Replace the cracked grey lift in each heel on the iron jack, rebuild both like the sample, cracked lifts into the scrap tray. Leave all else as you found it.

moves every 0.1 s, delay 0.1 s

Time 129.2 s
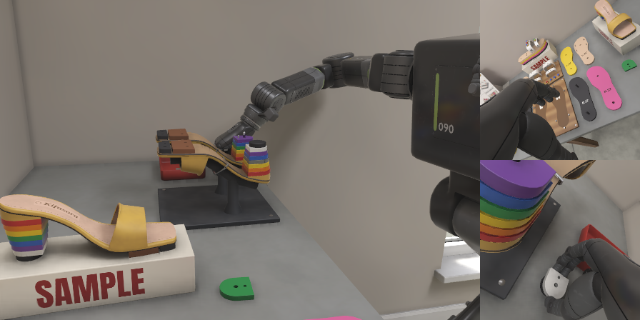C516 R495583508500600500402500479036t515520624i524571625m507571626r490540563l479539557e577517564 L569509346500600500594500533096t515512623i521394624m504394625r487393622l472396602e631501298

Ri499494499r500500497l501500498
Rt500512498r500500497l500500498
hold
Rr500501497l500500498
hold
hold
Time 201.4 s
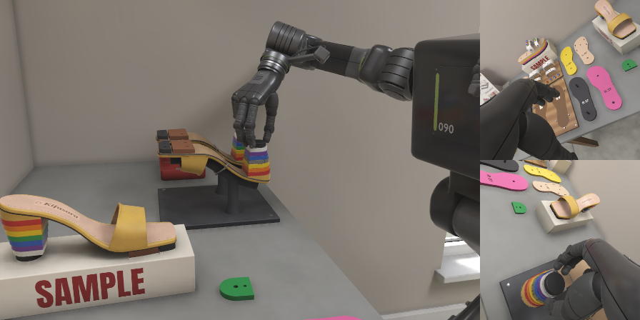C516 R511547453499600499429498429044t515518624i524576626m507576626r490540564l478540557e545503548 L569509346500600500594500533096t515512623i521394624m504394625r487393622l472396602e631501298

R499499499500552500500
R500499499500555500500l500500502
R500499499501557500500e464471442
R500500499501556500500t500502500i500497500m500497500e473466439
R500499500501551500500t500505500i500494500m500494500e486460445
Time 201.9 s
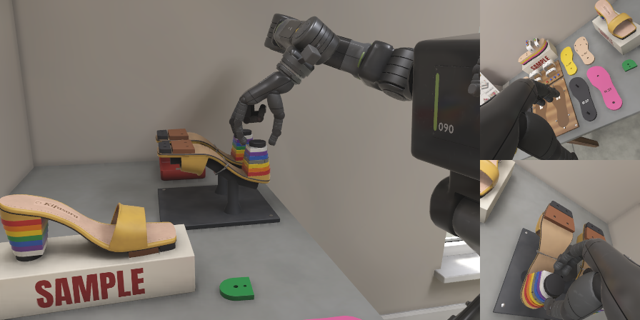C516 R511547453498600500403498525044t515518624i524576626m507576626r490540566l478539559e527488522 L569509346500600500594500533096t515512623i521394624m504394625r487393622l472396602e631501298

R501499501501541500500e497462455
R501498501501524500500t500504500i500494500m500494500e502473474
Rt500504500i500494500m500494500
R500500502500502499500i500494500m500497500
R500500501t500501500i500498500m500498499
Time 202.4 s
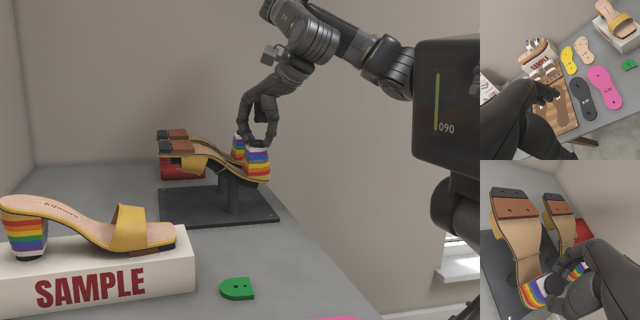C516 R511546453498600502426497567031t515523624i524568626m507569626r490540566l478539560e527477510 L569509346500600500594500533096t515512623i521394624m504394625r487393622l472396602e631501298

Rt500506499i499497499m500497498r500500499l501500499
R501500500500498500500t501511498i499496499m500495498r500500497l501500497
R501500501500487500500t501512497i499495498m499494498
R501499501500473500500t501512497i499493498m499493498r500500497l501500497
R501499502499459500500r500500497
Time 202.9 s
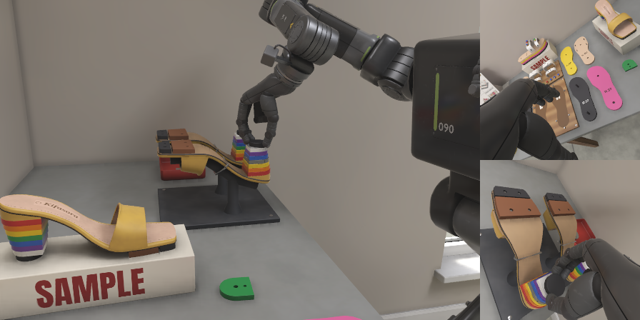C516 R511547453499600502419498558029t516524624i524567625m506568625r490540563l479540557e528479515 L569509346500600500594500533096t515512623i521394624m504394625r487393622l472396602e631501298

R500499502499448500500r500500497l500500498e522520555
R500499502500444500500r500500497l500500498
R501499501500444500500
R501500501499447500500t498512498r500501498l500501498e531536549
R501500501499450500500
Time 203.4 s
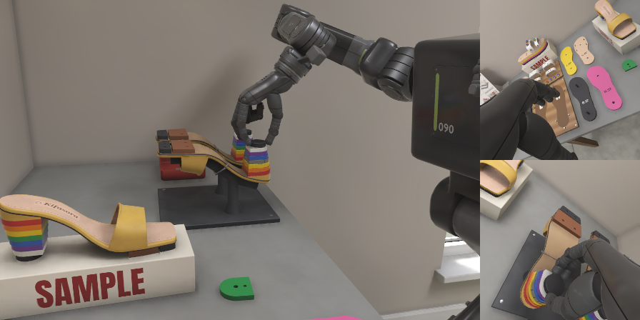C516 R511547453499600500404499471028t517524624i524567625m506567625r491540559l479540554e541493542 L569509346500600500594500533096t515512623i521394624m504394625r487393622l472396602e631501298

R501499501499452500500
R500500501499455500500r499501498l500501498
R500500501499457500500
R500500501500457500500
R500500501500456500500t498511497r500502499
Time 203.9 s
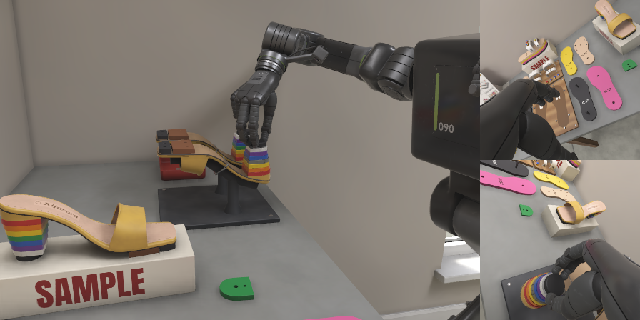C516 R511547453499600498449498414028t516525624i524568625m506568625r490541557l478541551e547501549 L569509346500600500594500533096t515512623i521394624m504394625r487393622l472396602e631501298

R500500501500455499500e483510490
R500500501500451499500
R500500501500446499500t498508498i499494499m501495499
R500499500500450499500t500503500i500498500m500498500
R500500500500461498500t501499500i500501500m499500500r500499500
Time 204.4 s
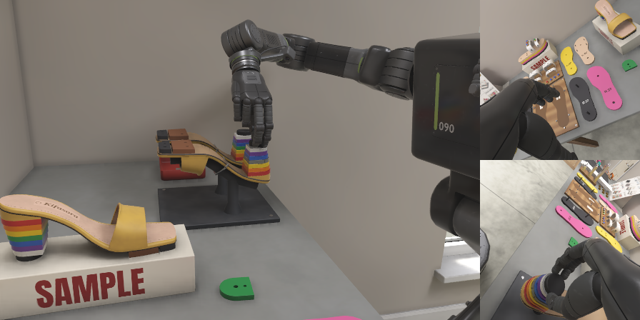C516 R511547453499600498530498405028t515525624i524568626m506568626r490543556l478541551e538505543 L569509346500600500594500533096t515512623i521394624m504394625r487393622l472396602e631501298

R500500500500488499500t500499500m499501500
R501500501500516499500t500498500i500502500m500502500
R501499502501539500500t500498500i500502500m500503500
R501499501500550500500t500495500i500505500m500505500r500500501l500500501
R501498500500551500500i499506499m501505499r500499502l500499503
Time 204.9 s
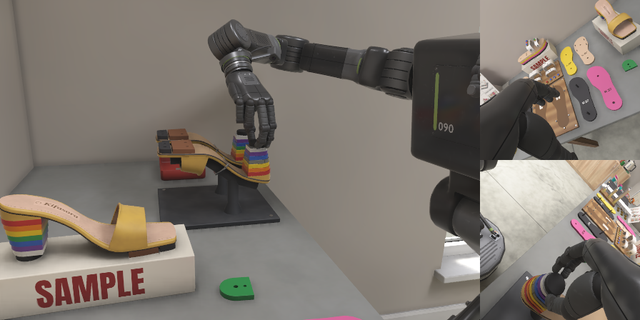C516 R510547453500600499526499403035t516522624i524572626m505571626r490542556l478541551e540506545 L569509346500600500594500533096t515512623i521394624m504394625r487393622l472396602e631501298

R502498500499548500500t499497500i499504499r500499505e522499517
R501498499499546500500l501498505
R501499499500545500500l500499504
R500500500500545500500r500500505l500500503
R500499500500546500500l500500502e491488491
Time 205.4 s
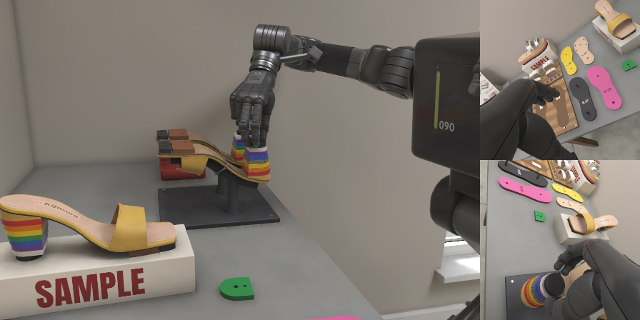C516 R511547453499600499445498416043t515518624i523576625m506576625r490541561l478539557e546505549 L569509346500600500594500533096t515512623i521394624m504394625r487393622l472396602e631501298

R499499499500547500500r500500504
R499499499500549500500l501500501
R499499499500553500500l501500501
R500499499500555500500t500503500i500498500m500497500
R500499499500558500500t500505500i500496500m500495500e465473441
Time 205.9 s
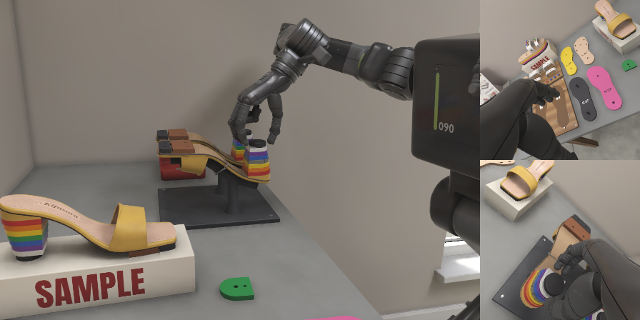C516 R511547453498600499401498488043t515518624i523576625m506576625r490541566l479539559e532495533 L569509346500600500594500533096t515512623i521394624m504394625r487393622l472396602e631501298

R500500499501557500500t500505500l500500501e474466440
R500499500501549500500t500504500i500496500m500495500e488460447
R501498500501534500500t500499500i500496500m500495500e499463461
R501499502501506500500m500495500
R501500502500479499500i500497501m501500500e509499518
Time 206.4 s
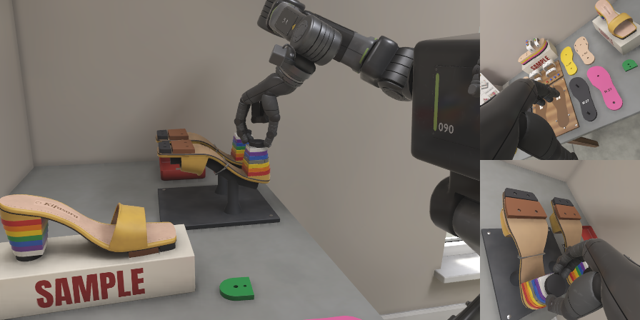C516 R510547453497600501422497562033t515522624i523570625m506569626r490541566l479539560e527479513 L569509346500600500594500533096t515512623i521394624m504394625r487393622l472396602e631501298

R501500502500458499500i500497501m500500499
R501499502500447499500i500496500m500501500
R501499501500443500500t500502500i500498500m500498500
R501499501499444500500t501507499i500496499m500496499r500500499l500500499
R501499501499448500500t501511498i499494498m500494498r500500497l500500497
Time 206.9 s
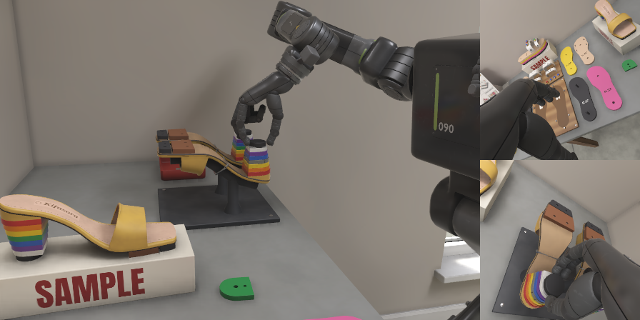C516 R510547453498600500401498486032t515522624i524569626m507568625r490541566l479539560e538492538 L569509346500600500594500533096t515512623i521394624m504394625r487393622l472396602e631501298

R501499500499451500500t501511498i499493498
R501499500499453500500t500509498r500500497l501500497
R501499500499455500500m500495498r500500497e515514515
R500499500499456500500l501501498
R500499500499456500500r500500497l500500498
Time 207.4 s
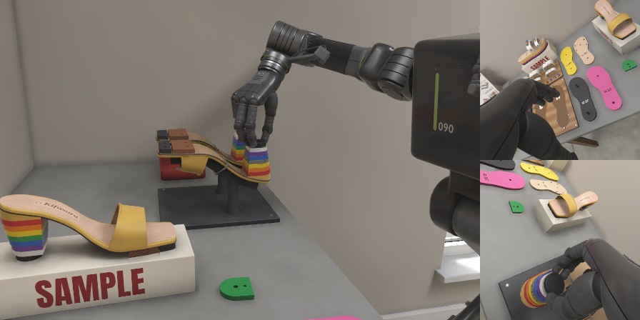C516 R510547453499600499445498416029t516525624i524568626m506568625r491540562l479540556e547502549 L569509346500600500594500533096t515512623i521394624m504394625r487393622l472396602e631501298

R501499500500455500500
R501499500500454500500r499500497l500500498e481509488
R501499501500450499500t499508498l500501498
R501499501500447499500t500505499i500496499m500497499r500500499l500500499
R501499500500453500500t500501500i500499500m500499500r501500501l500500501
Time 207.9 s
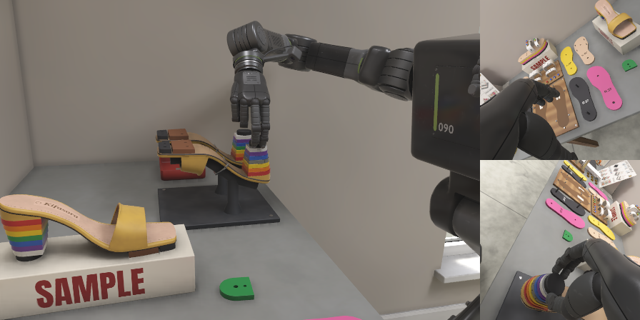C516 R510547453501600498526498403029t515525624i524568626m507568625r490540558l479540552e537505542 L569509346500600500594500533096t515512623i521394624m504394625r487393622l472396602e631501298

R501499501499464500500t501499500i500501500m500501500
R501499501500480500500t501499500i500502500r500500501
R501499501500493500500t500498500i500502500m500502500
Rt500498500i500502500m500502500
Rt500495500i500506500m500506500r500500502l500500501
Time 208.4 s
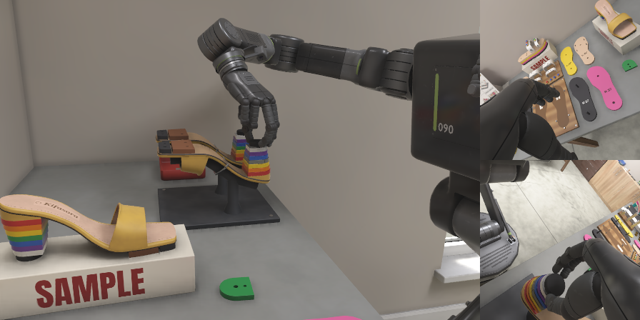C516 R511547453502600498564497423034t516522624i524571626m506570625r491540559l478540554e531505535 L569509346500600500594500533096t515512623i521394624m504394625r487393622l472396602e631501298

Rl501499503
Rt499497500l501498503
Rr500500502l501499503
R500499500500509500500l500500502e506497507
R500499500500522500500r499500502
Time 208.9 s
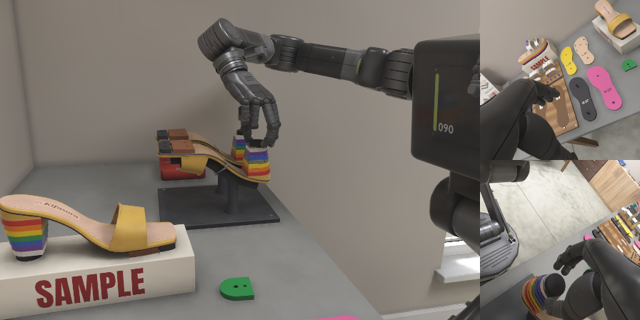C516 R511547453502600498563498422043t515518624i524576626m506576625r491540562l479539557e532505536 L569509346500600500594500533096t515512623i521394624m504394625r487393622l472396602e631501298

R501499501500537501500r499500502l500500502
R502499501500548501500i500499499r500500502
R502499501500551500500r500500502e529500525
R501499500499549500500r500500502
R501498499499546500500
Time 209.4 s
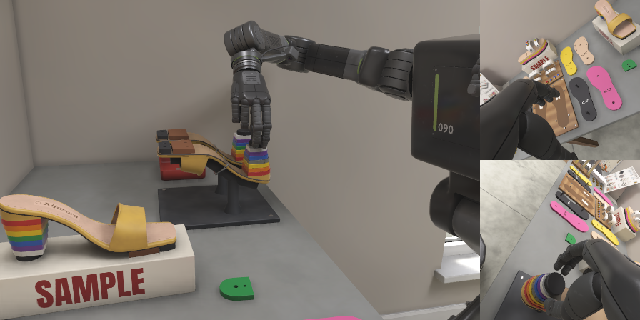C516 R511547453500600499495499400043t515518624i524575625m506576625r490540565l479539559e544505548 L569509346500600500594500533096t515512623i521394624m504394625r487393622l472396602e631501298

R501499499500545500500
R500499500500545500500
R499499500500545500500
R499499500500547500500e484483483
R500499499500549500500
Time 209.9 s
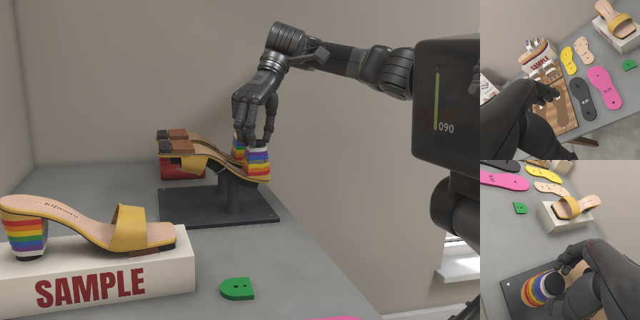C516 R511547453499600499425498434043t515518624i524575625m506576625r490540566l479539560e543502547 L569509346500600500594500533096t515512623i521394624m504394625r487393622l472396602e631501298

R500499499500552500500
R500499499500555500500t500501500i500499500m500498500
R499500499500557500500t500505500i500496500m500495500
R500500499501557500500e471468439
R500500500501551500500t500504500i500496500m500495500e485460444
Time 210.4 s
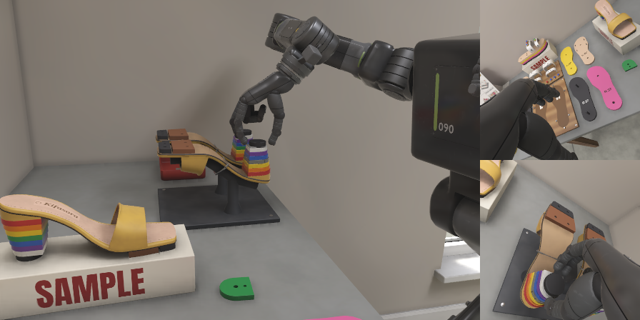C516 R511547453498600499401498513040t515519624i524574625m506574625r490540566l479539560e530492529 L569509346500600500594500533096t515512623i521394624m504394625r487393622l472396602e631501298

R500498500501541500500t500503500i500497500m500495500e497459455
R501498501501515500500t500503500i500497500m500495500e504475482
R501499501500486499500t500499500i500497500m500498500
R501500502500462499500i500497500m500500499
R501500502500449500500t500498500i500499500
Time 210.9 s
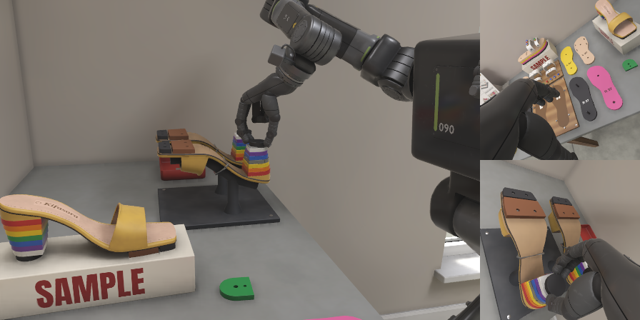C516 R510547453498600501412498548032t515522624i524569625m506569626r490540566l479539560e529480519 L569509346500600500594500533096t515512623i521394624m504394625r487393622l472396602e631501298

R501499502500444500500t500505499m500497499r500500499
R501499501500443500500t501510498i499498499m500495499r500500497l500501498
R501499501500446500500t501513498i499496499m500493499l501500497
R500499501499450500500t500510498i499495499r500500497l501500497e530529539
R500499500499453500500m500494498r500500497l501500497
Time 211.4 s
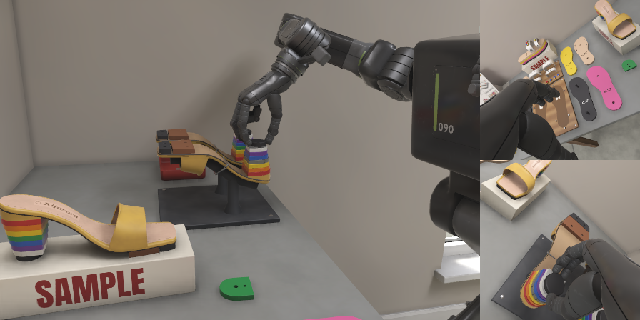C516 R511547453498600500407499464029t516525624i524569625m506568625r490540564l479539558e540494542 L569509346500600500594500533096t515512623i521394624m504394625r487393622l472396602e631501298

R500499500499455500500i499494499r500500497
R500499500499456500500r500500497l500500498
R500499500499457500500r500500497l500500498
R500499500500456500500
R501499500500456500500t499509498r500501498l500501498e485508491
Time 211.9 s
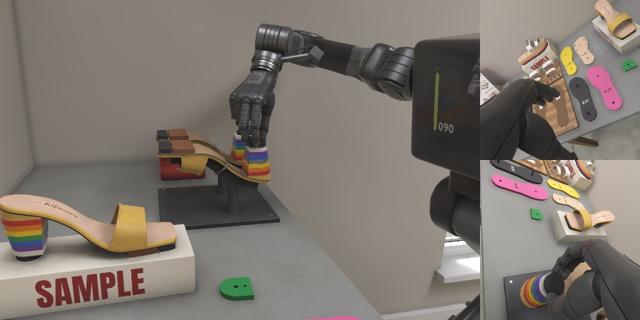C516 R510547453499600498468498405028t516525624i523569625m506568625r490540559l479539554e546503549 L569509346500600500594500533096t515512623i521394624m504394625r487393622l472396602e631501298

R501500500500452500500t498508499i500495499
R501500501500448500500t498505499i500497499m500496498
R501499501500450500500t500502500i500499500m500498500
R501499500500459500500t501500500i499500500m500499500r500499501l500499501
R501499501500483500500t501499500i500501500m500501500
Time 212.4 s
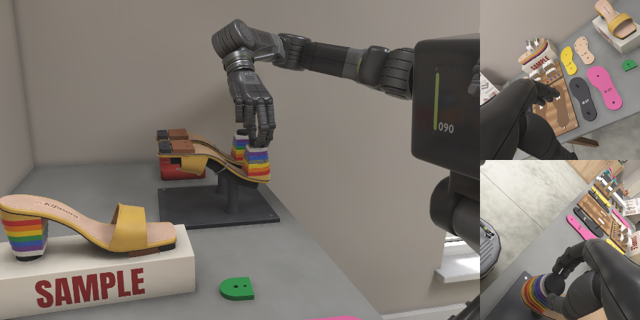C516 R510547453501600498544498410029t514525624i524569625m506568625r490541558l479540552e536504540 L569509346500600500594500533096t515512623i521394624m504394625r487393622l472396602e631501298

R501499501500512500500t501499500i500502500
R501499502500536500500t500498500i500503500m500503500e521499524
R501499501500548501500t500496500i500504500m500504500
R501499501499551501500t500496500i500504500m500506500r500500502l500500503
R501499500499549500500r500501505
